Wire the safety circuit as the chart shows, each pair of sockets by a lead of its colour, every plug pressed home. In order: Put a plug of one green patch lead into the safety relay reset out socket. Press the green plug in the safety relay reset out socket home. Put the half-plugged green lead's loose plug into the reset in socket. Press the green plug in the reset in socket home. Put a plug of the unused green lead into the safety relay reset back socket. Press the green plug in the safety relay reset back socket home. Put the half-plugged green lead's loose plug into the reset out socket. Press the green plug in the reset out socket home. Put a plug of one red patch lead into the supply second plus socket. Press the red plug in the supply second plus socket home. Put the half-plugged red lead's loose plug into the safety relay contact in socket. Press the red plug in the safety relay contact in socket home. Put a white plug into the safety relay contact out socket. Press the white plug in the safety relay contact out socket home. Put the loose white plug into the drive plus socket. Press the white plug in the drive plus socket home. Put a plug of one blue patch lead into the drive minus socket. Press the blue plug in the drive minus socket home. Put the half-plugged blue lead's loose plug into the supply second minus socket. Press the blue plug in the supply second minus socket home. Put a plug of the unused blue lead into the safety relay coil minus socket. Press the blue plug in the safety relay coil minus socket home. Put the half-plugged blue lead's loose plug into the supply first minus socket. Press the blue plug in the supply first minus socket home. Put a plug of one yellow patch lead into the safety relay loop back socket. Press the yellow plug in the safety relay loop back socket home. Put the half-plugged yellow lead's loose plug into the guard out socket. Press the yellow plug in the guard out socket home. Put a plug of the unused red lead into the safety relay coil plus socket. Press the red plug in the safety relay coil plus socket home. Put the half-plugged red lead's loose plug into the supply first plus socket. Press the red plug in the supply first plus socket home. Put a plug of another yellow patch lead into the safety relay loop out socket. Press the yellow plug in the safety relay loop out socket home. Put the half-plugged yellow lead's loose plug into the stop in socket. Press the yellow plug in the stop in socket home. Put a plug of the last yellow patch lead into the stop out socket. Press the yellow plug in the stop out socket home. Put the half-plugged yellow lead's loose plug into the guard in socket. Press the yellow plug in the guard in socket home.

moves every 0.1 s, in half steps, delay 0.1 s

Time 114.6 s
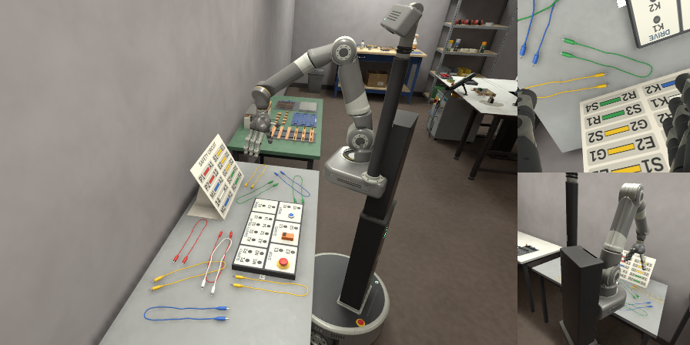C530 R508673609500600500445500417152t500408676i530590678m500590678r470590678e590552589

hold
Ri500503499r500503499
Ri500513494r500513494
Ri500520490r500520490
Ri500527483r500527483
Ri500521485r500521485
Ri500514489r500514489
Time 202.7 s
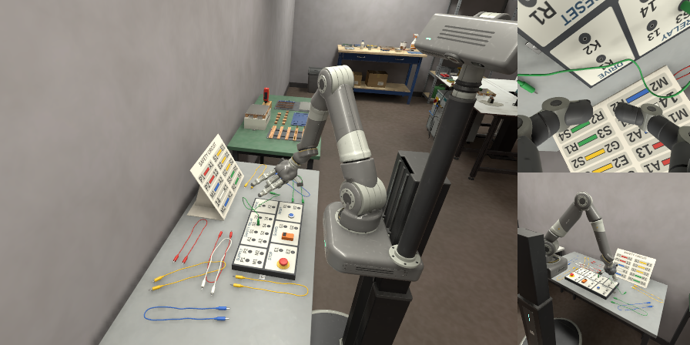C530 R522710568446583511431464437023t500476658i530623659m500522660r470625657e567565515

R502500501450578511500
R500500500450578511500
R500500500448578510500
R500500500448578510500
R500500500450578511500
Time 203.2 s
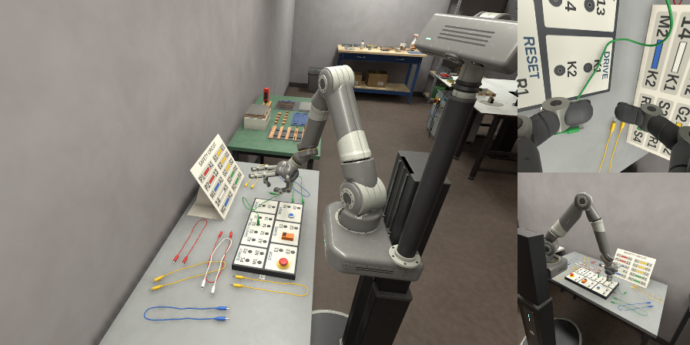C530 R522710569446584511420445523023t500476658i530623659m500522660r470625657e568565515

R501500498450580511500
R500500500447580512500
R502500507453570514500
R513504530472544516500e522514529
R523510550487524519500
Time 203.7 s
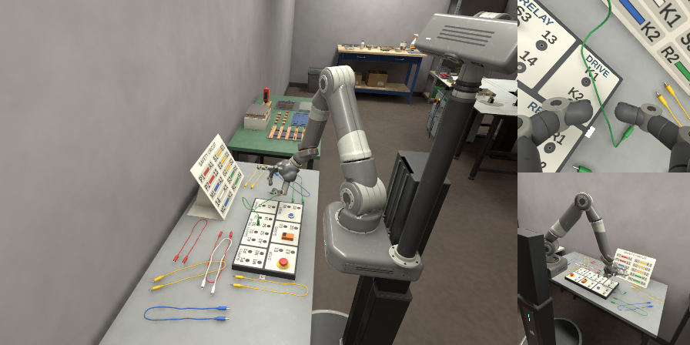C530 R522710570445582511467466588023t500476658i530623659m500522660r470625657e568565516

R531514565492518523500
R531518570492518525500
R530524569492520525500
R530530567489518526500
R530536563489518526500
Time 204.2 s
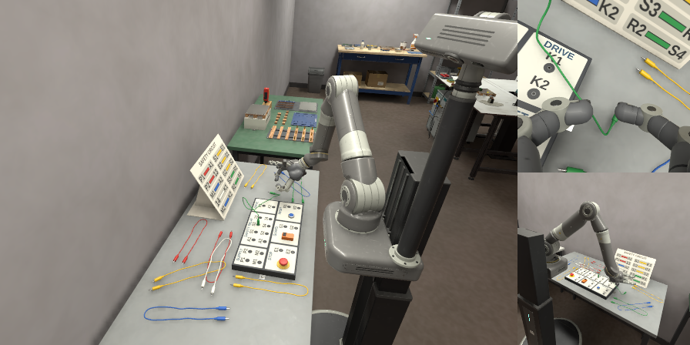C530 R530715588431570515491470595023t500476658i530623659m500522660r470625657e578576531

R527542558489518526500
R521550545490514524500
R514552532490512522500
R510546520492510518500
R504532508496508511500
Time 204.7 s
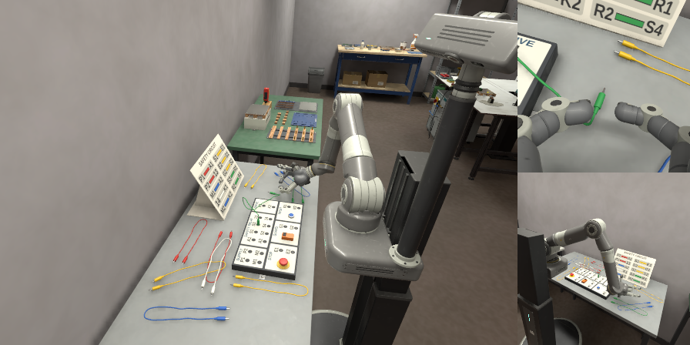C530 R535727601419555519510482598023t500476658i530623659m500522660r470625657e591597547

R502516501
R499504497499502502500
hold
R500500500
R496504501500498500500
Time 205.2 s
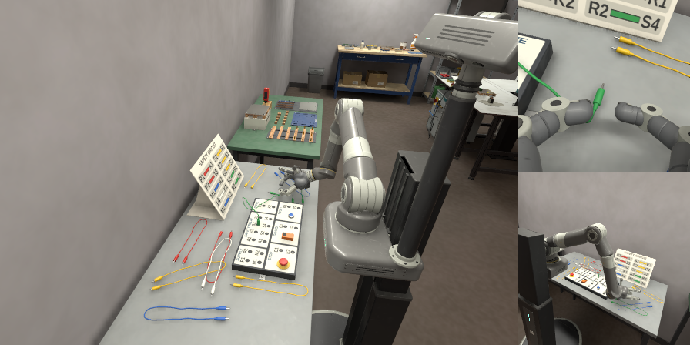C530 R535730602417552520513484598023t500476658i530623659m500522660r470625657e594603550

R482520502500494500500
R469532504500488500500
R468532506501486498500
R473528504501488498500
R480522502500490500500
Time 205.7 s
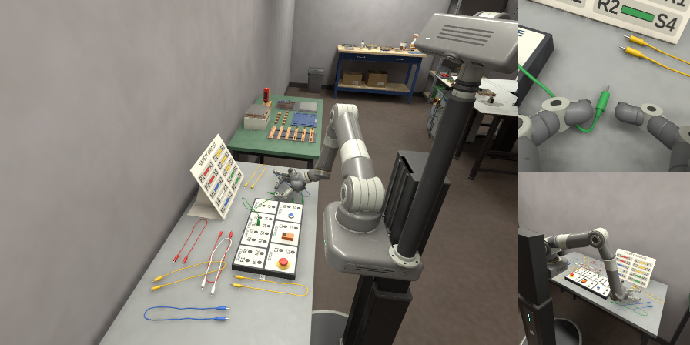C530 R529737603416553512504484599023t500476658i530623659m500522660r470625657e591610552

R487518502502490501500
R495514503
R497508501
R500508500
R500508500500500500500t500500501
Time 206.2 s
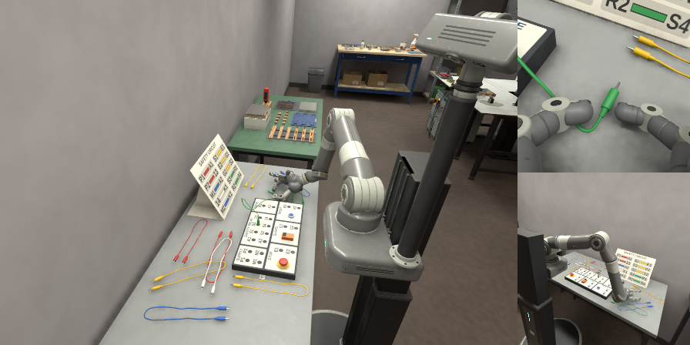C530 R527740603415552508499483599022t500477657i530623659m500522660r470625657e589615554

hold
hold
Rt500504501i500502498m500495500
hold
Rt500504500m500495500
Rt500504500m500495500
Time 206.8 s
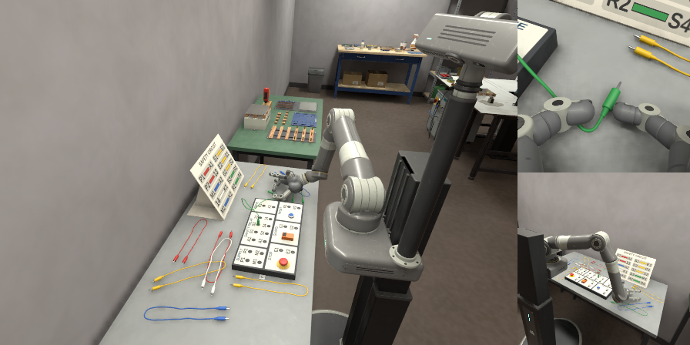C530 R527740603415553507498484599017t500478658i530622659m500519660r470625657e589615554

Rm500495500
Rt500504500m500495500
Rt500504500m500495500
Rt500504500m500495500
Rt500505500m500495500
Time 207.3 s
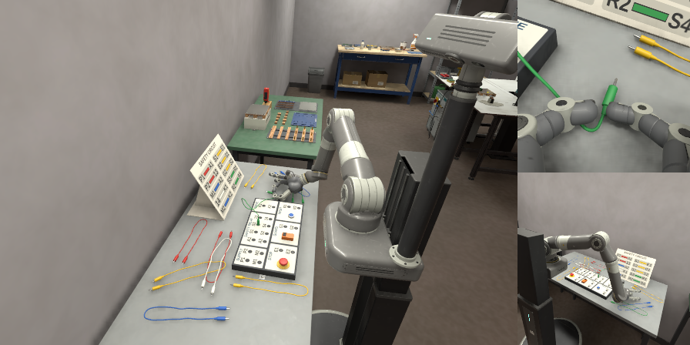C530 R527740603415553507498484599007t500482658i530622659m500512660r470625657e589615554

Rt500505500m500495500
R501502503t500505500m500495500
R501494503t500505500m500495500
R499484502t500502499m500497498
R500472500t500511492i500500499m500482487r500495504
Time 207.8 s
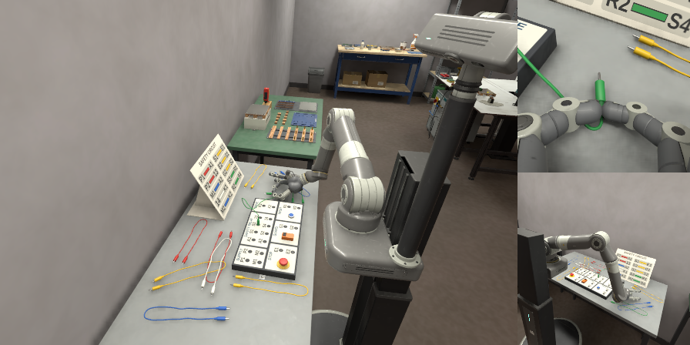C530 R527739603415553507498484599000t500486659i530622659m500507662r470625657e589615554

R500462500t500519486i500496503m500470476r500493506
R500458500t500523483i500493505m500466470r500492506
R500464500i500494505r500492506
R500482500t500521485i500496503m500467472r500492506
Rt500521485i500498501r500492505
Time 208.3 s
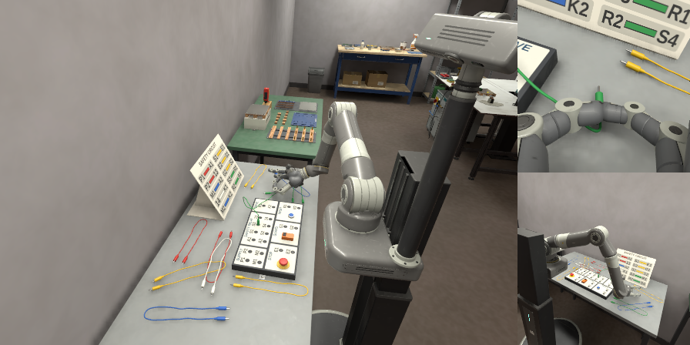C530 R527729603415552508499483599000t500489657i530611668m500505659r470615664e589606551

Rt500520485i500497502m500469473r500492505
R500500500t500517488i500493504m500474478r500492505
R500494500501500498500t500514489i500493504m500477481
R504480501500498494500t500505494i500502499m500489489r500503498
R505476504499494491500t500492499i500513491m500508498r500514490
